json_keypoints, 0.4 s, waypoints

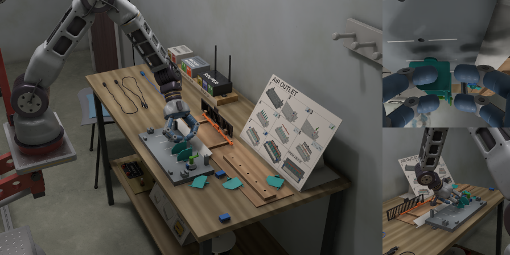R 756 -287 56, -8 -69 -72, 100 -7 -4, 16, tips 18 -16 130, 18 16 130, -18 16 130, -18 -16 130. Base. Camera 175 -1574 980, 37 77 -52, 90 -44 -1
{"arm": {"points": [765.4, -205.0, 142.7, 738.4, -286.2, 56.7, 774.2, -288.8, 55.3], "thumb": [18.0, -15.9, 130.4], "index": [18.4, 16.0, 130.4], "middle": [-18.4, 16.1, 130.3], "ring": [-18.4, -15.8, 130.2]}, "base": [0.0, 0.0, 0.000]}

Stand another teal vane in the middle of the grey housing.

{"arm": {"points": [767.3, -212.9, 183.1, 739.2, -292.2, 95.7, 774.7, -296.3, 95.3], "thumb": [18.0, -15.5, 130.9], "index": [18.4, 15.4, 130.5], "middle": [-18.4, 16.2, 130.2], "ring": [-18.4, -15.4, 130.2]}, "base": [0.0, -0.1, 0.000]}
